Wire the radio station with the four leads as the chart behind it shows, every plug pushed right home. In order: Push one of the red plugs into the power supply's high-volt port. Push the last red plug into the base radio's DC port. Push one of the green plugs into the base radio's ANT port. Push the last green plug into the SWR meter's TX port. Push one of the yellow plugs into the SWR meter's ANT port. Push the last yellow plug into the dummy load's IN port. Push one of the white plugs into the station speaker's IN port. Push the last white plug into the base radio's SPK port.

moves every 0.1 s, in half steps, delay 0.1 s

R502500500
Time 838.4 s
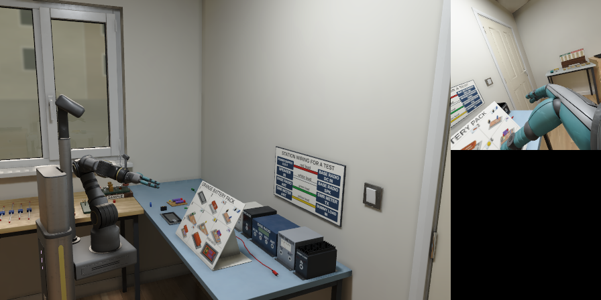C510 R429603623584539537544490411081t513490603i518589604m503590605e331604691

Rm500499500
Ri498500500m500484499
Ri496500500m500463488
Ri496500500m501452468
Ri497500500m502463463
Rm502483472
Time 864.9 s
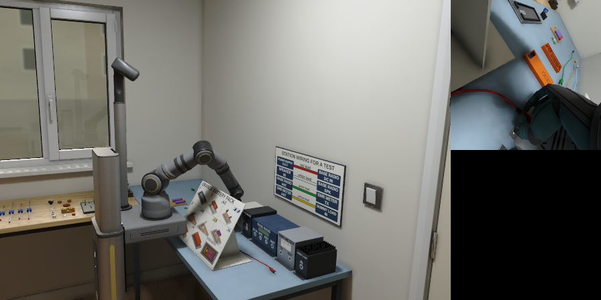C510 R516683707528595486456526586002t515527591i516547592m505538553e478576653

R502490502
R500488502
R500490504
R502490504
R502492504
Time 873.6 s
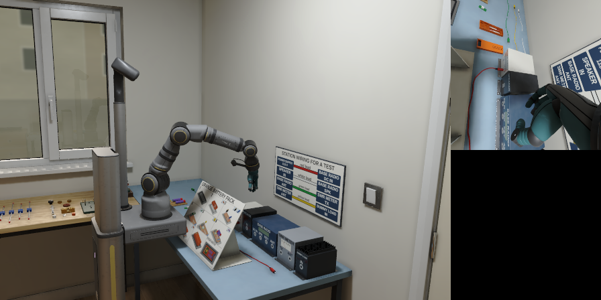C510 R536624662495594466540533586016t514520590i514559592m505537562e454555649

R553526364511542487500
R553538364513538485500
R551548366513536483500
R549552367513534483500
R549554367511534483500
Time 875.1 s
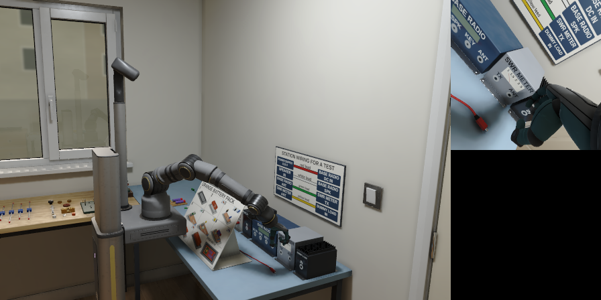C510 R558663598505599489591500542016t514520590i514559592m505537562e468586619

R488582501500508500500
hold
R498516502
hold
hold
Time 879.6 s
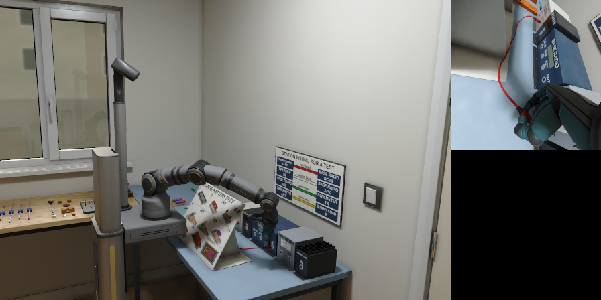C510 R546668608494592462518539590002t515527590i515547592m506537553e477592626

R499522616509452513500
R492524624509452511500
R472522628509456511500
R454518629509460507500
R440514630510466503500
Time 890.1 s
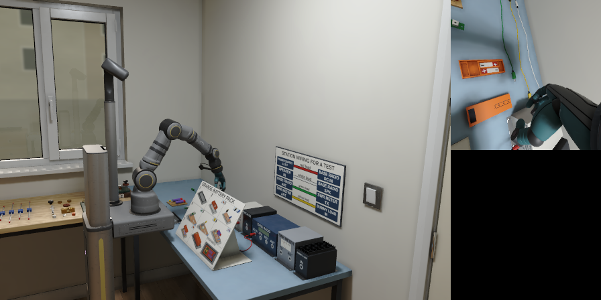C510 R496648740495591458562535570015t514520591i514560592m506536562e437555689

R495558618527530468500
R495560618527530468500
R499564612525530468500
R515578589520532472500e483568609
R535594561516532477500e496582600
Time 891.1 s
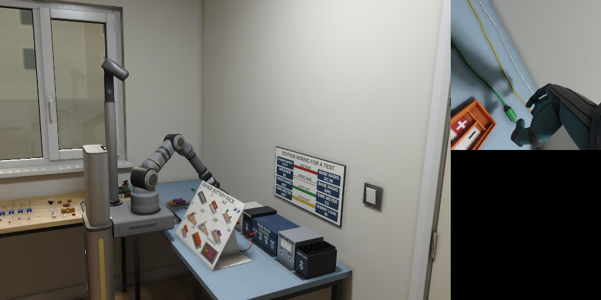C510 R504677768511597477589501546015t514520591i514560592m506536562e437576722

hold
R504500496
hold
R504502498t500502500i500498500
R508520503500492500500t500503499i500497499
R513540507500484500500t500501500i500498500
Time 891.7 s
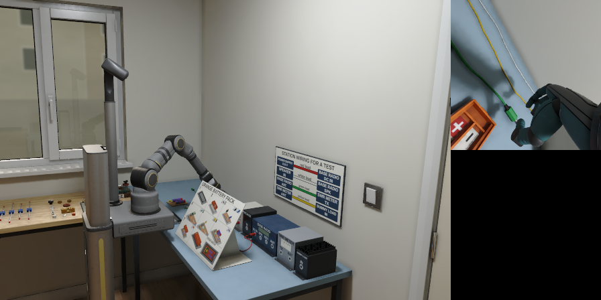C510 R505678768512597477589500545014t514521591i514559591m506536562e438578723

R513556507500482500500t500503499i500497499
R510560505500486500500t500501500i500498500
R506546502t500503500i500496500
R502528502t500503501i500496501
Rt500503500i500496500
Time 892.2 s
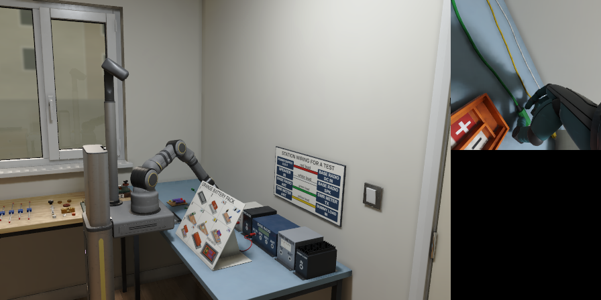C510 R507688769514597478585500553009t514524590i515555591m506536562e439585726

Rt500503500i500495500
Ri500495500
Rt500499499i500499499
Rt501503498i501496497m500500498
Rt501508496i502493495m500500497
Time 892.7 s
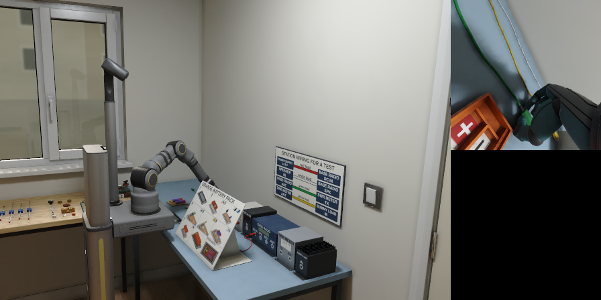C510 R507689769514597478585500553006t514525590i515551592m506536562e439586727

Rt501509496i502492496
Rt501509496i501492496m500500497
Rm500500497
Ri501491497
Rm500500497
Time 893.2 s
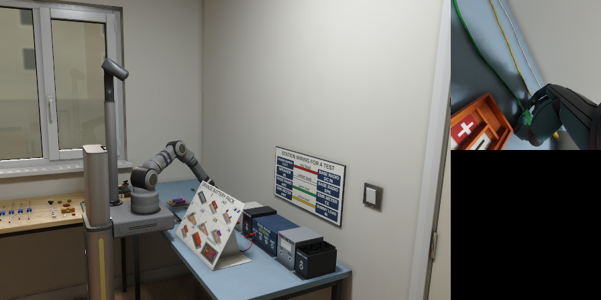C510 R507689769514597478585500553004t515527589i515550591m506536557e439586727

Ri502491496
R502498496
Rm500501498
hold
hold
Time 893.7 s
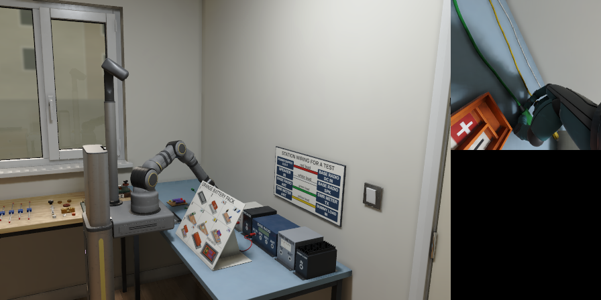C510 R507689769514597478585500553004t515527590i516550591m506537554e439586727

hold
R500486498
R496468500
R484444503
R473422506
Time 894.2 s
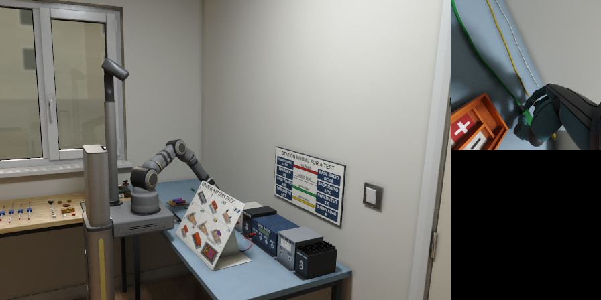C510 R506686769514597478585500553004t515527590i516550591m506537553e439585726

R469396510500496500500
R471376512500494500500
R479362510502492502500
R483354511502490502500
R487352511502488502500
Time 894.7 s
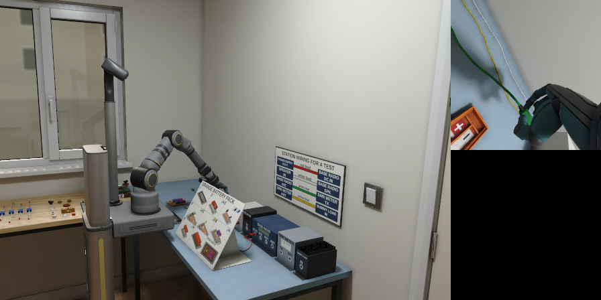C510 R501665771514597479583500556004t515527590i516550591m506537553e436571718

R487350511500486502500
R489350511500486502500
R489350513500488502500
R489350513502488500500
R485350515502488498500
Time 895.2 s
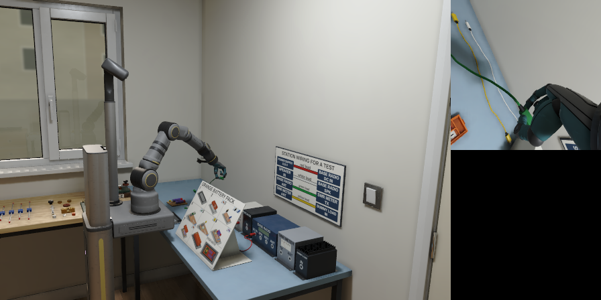C510 R499635774515597481578500563004t515527590i516550591m506537553e433559705

R485350517504486494500
R482352519505486492500
R480356523505486488500
R480360525505488484500
R478362526508488481500t502508497i501491495m500501499
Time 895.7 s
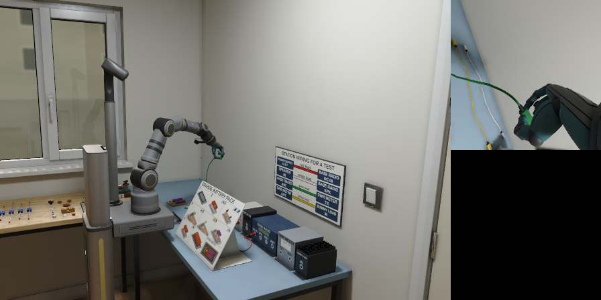C510 R496606778522596485572494569004t515527590i516550591m506537553e428554698

R476364528510488479500
R474368530510486475500
R471370532510486473500
R471372534512486469500
R471372534513486467500
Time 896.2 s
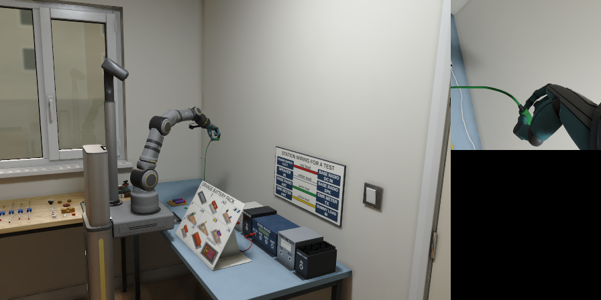C510 R491580784538592494563479575004t515527590i516550591m506538553e424552696

R471372534515486465500
R471372534515486465500
R471374536515486465500
R471376536513488467500
R473382534512488469500
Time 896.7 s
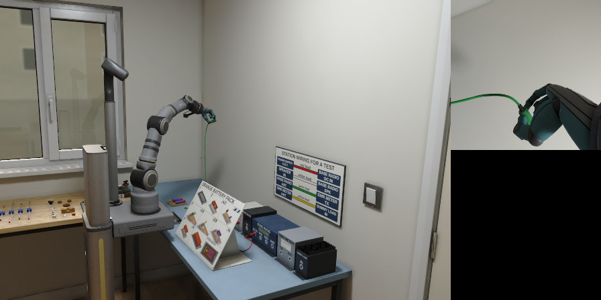C510 R486554792558581506548459577004t515527590i516549591m506538553e421552697

R476394530512490471500
R484424521510492479500
hold
hold
hold
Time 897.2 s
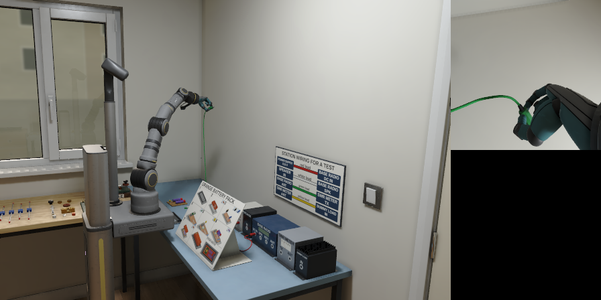C510 R482538797569570515537448577004t515527590i516549591m506538553e421554702

hold
hold
hold
B499495500
B498486500
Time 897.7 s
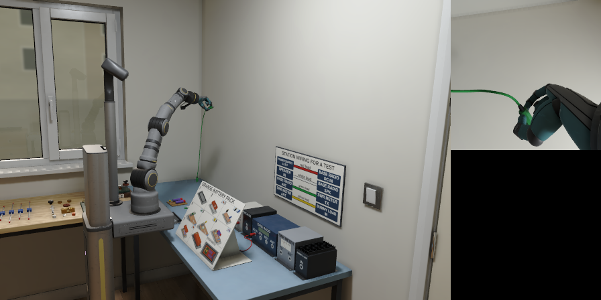C510 R482537798570570515537447577004t515527590i516549591m506538553e421554702

B496474500
B494464499
B493454499
B492447499
B490441499
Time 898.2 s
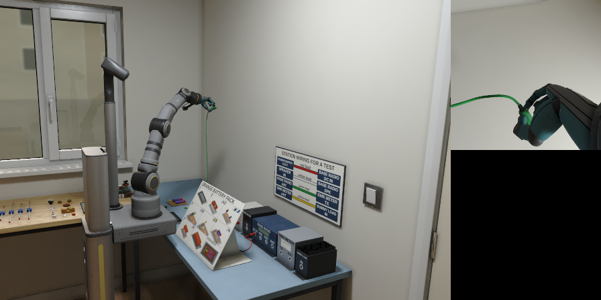C510 R487537780570570515537447577004t515527590i516549591m506538553e425553687

B489436499
B489434499
B490433499
B490435499
B490438500
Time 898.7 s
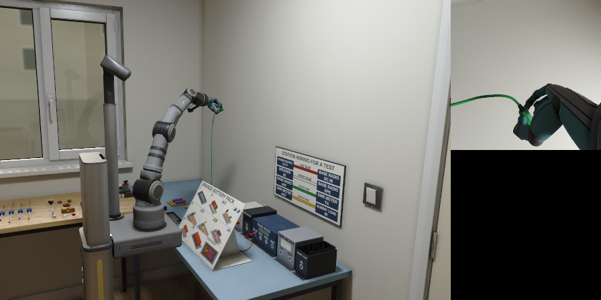C510 R498537746570570515537447576004t515527590i516549591m506538553e435553655

B491444500
B492450499
B494459499
B495469500
B497479500
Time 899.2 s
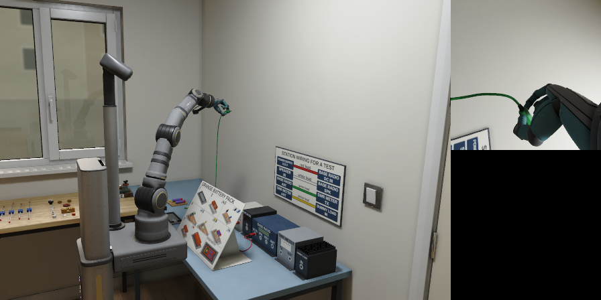C510 R506537719570570515537447576004t515527590i516549591m506538553e444554627

B498490500
B499492500
B499484500
B499469500
B499456500
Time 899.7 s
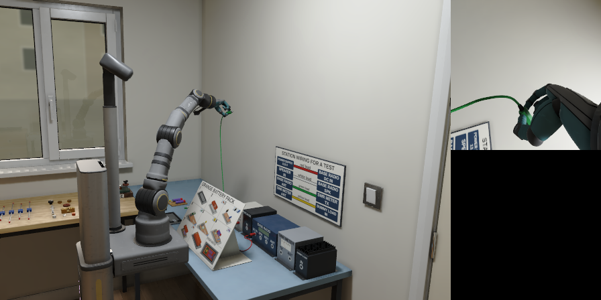C510 R508538713570570514537447577004t515527590i516549591m506538553e446554619

B498446500
B498440500
B497438500
B498439500
B498444500
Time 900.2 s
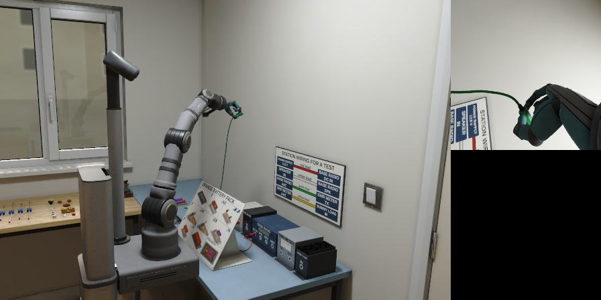C510 R521537684570570514537447576004t515527590i516549591m506538553e457553593

B498453500
B498464500
Rt502508497i501491494 B499477500
hold
hold
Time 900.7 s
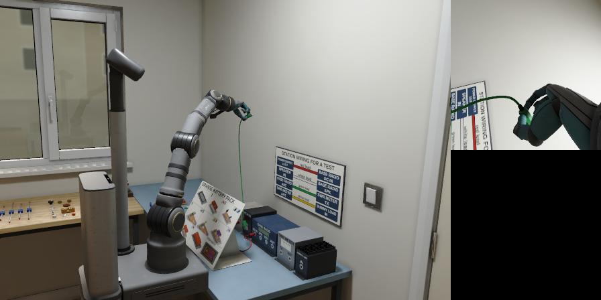C510 R529537665570570515537447576005t516527590i516549591m506538553e466554572

hold
hold
hold
hold
hold
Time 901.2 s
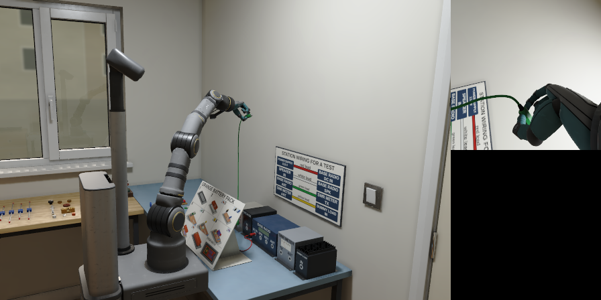C510 R528537667570570514537447576005t516526590i516549591m506538553e467554572

R521494468498498498500
R541488433496494496500
R564482399494490494500
R574480379492488493500
R578480372492488493500
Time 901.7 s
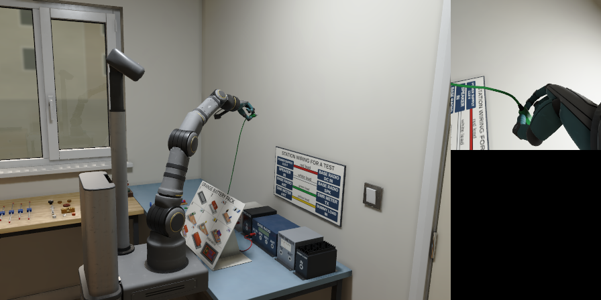C510 R535536657571569515533448579005t516526590i516549591m506538553e466551565

R581480368491488493500
R583478366493488491500
R583478366493488491500
R583478366493488491500
R583478368491488491500
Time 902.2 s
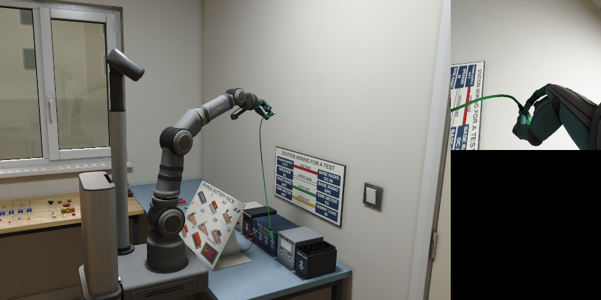C510 R551532631573566517524451584005t516526590i516549591m506538553e461547552

R581480368491486491500
R580488370491486493500
R578510372486484495500
R572536381484480499500
R554574404479478506500
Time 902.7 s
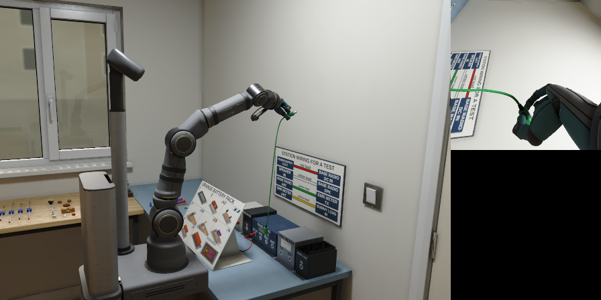C510 R566531605574564519514457589005t516526590i516549591m506538553e465547549

R531608434477478512500
R508630469477480516500
R492642497476482518500
R481646515478484520500
R474646524478484522500
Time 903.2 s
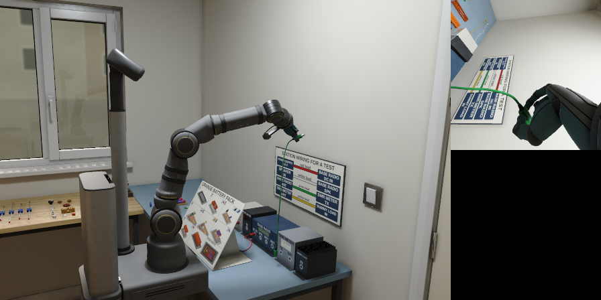C510 R571553596566573519504472596005t517526590i516549591m506538553e468548547

R472646530478486522500
R469646532476486522500
R469646532476486522500
R472646530476486524500
R472646530478484524500
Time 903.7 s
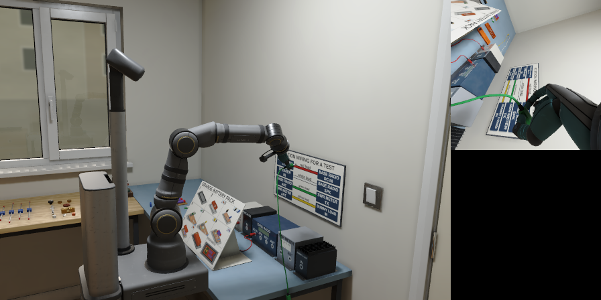C510 R565583601552584512497487599005t517526590i516549591m506538553e468548548

R471646532478484524500
R471646532478484522500
R471646532478486522500
R472646530478486522500
R469648532478486522500
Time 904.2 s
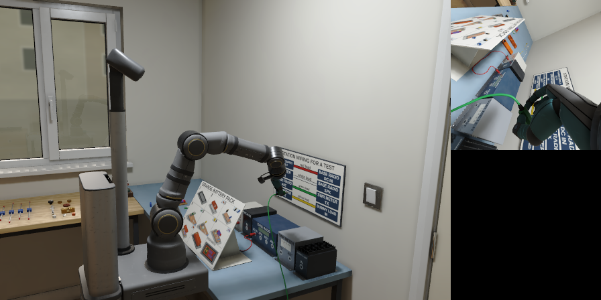C510 R558612607538593504488501599005t517526590i516549591m506538553e475550551

R469646532478486520500
R469648532478486520500
R472646530478486520500
R471646532478484522500
R471646532478486520500
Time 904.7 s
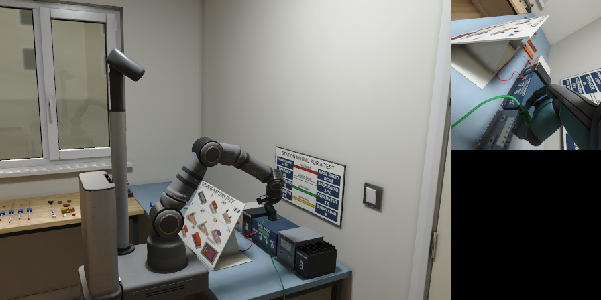C510 R552641613524597492477513597005t516526590i516549591m506538553e487557558

R471644536478486518500
R472632554483486507500
R474616576488486495500
R483592591495484484500
R495576592500484478500
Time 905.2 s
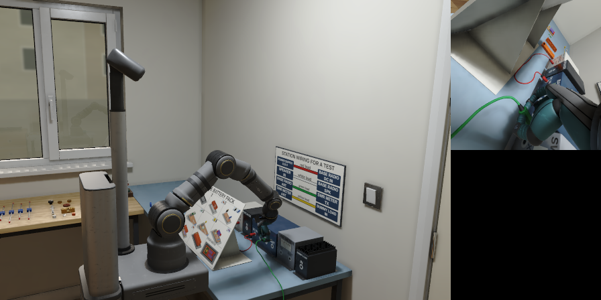C510 R547668623519597482467523591005t516526590i516549591m506538553e498570569

R508568571501480482500
R516564547503478488500
R516548523
hold
hold
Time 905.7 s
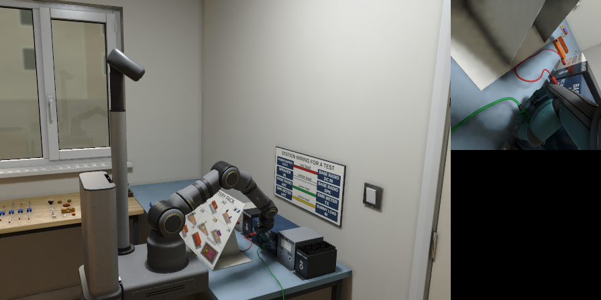C510 R549681635529595486458526587005t516526590i516549591m506538553e502582578

hold
hold
hold
hold
hold
